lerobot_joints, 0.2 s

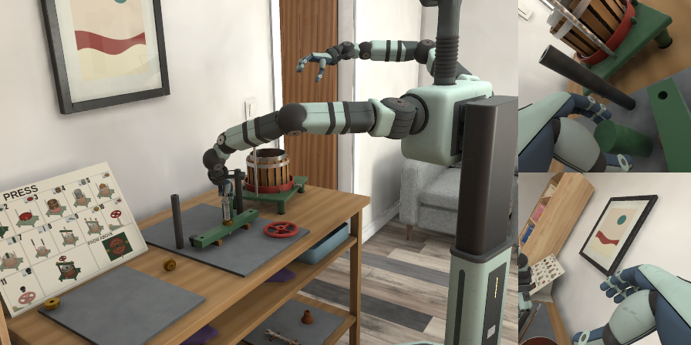R joints 123 21 67 75 -4 -34 -40, 546 100 464, -10 66 -74, 43 70 57, 60, tips 12 3 105, 17 75 105, 4 75 106, -10 76 102. L joints 108 66 37 55 29 -50 -120, 494 531 83, -2 2 -100, -72 69 2, 50, tips 12 -8 104, 20 -70 105, 5 -71 105, -8 -34 55. Torso joints 821. Base. Camera -749 1317 643, 77 -57 -30, -61 -79 -5
{"right_j1.pos": 123.0, "right_j2.pos": 20.9, "right_j3.pos": 67.4, "right_j4.pos": 75.0, "right_j5.pos": -4.3, "right_j6.pos": -34.2, "right_j7.pos": -39.6, "right_grip.pos": 74, "right_thumb_x.pos": 12.3, "right_thumb_y.pos": 2.9, "right_thumb_z.pos": 104.6, "right_index_x.pos": 17.4, "right_index_y.pos": 75.1, "right_index_z.pos": 105.5, "right_middle_x.pos": 3.6, "right_middle_y.pos": 75.2, "right_middle_z.pos": 105.5, "right_ring_x.pos": -10.5, "right_ring_y.pos": 75.8, "right_ring_z.pos": 102.1, "left_j1.pos": 108.2, "left_j2.pos": 65.7, "left_j3.pos": 37.4, "left_j4.pos": 55.2, "left_j5.pos": 28.7, "left_j6.pos": -49.7, "left_j7.pos": -119.6, "left_grip.pos": 62, "left_thumb_x.pos": 12.2, "left_thumb_y.pos": -8.3, "left_thumb_z.pos": 104.3, "left_index_x.pos": 19.9, "left_index_y.pos": -70.5, "left_index_z.pos": 105.3, "left_middle_x.pos": 5.1, "left_middle_y.pos": -70.7, "left_middle_z.pos": 105.1, "left_ring_x.pos": -8.3, "left_ring_y.pos": -33.5, "left_ring_z.pos": 55.3, "t1.pos": 821.4, "forward.pos": 0.0, "left.pos": 0.0, "turn_left.pos": 0.0}

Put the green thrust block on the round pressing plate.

{"right_j1.pos": 123.0, "right_j2.pos": 20.8, "right_j3.pos": 67.4, "right_j4.pos": 74.9, "right_j5.pos": -4.3, "right_j6.pos": -34.3, "right_j7.pos": -39.6, "right_grip.pos": 74, "right_thumb_x.pos": 12.4, "right_thumb_y.pos": 2.9, "right_thumb_z.pos": 104.6, "right_index_x.pos": 17.4, "right_index_y.pos": 75.3, "right_index_z.pos": 105.4, "right_middle_x.pos": 3.6, "right_middle_y.pos": 75.4, "right_middle_z.pos": 105.6, "right_ring_x.pos": -10.4, "right_ring_y.pos": 75.9, "right_ring_z.pos": 102.1, "left_j1.pos": 108.2, "left_j2.pos": 65.7, "left_j3.pos": 37.4, "left_j4.pos": 55.2, "left_j5.pos": 28.7, "left_j6.pos": -49.8, "left_j7.pos": -119.6, "left_grip.pos": 54, "left_thumb_x.pos": 12.2, "left_thumb_y.pos": -12.8, "left_thumb_z.pos": 104.3, "left_index_x.pos": 19.9, "left_index_y.pos": -67.0, "left_index_z.pos": 105.3, "left_middle_x.pos": 5.1, "left_middle_y.pos": -67.2, "left_middle_z.pos": 105.1, "left_ring_x.pos": -8.4, "left_ring_y.pos": -33.5, "left_ring_z.pos": 55.4, "t1.pos": 821.4, "forward.pos": 0.0, "left.pos": 0.0, "turn_left.pos": 0.0}
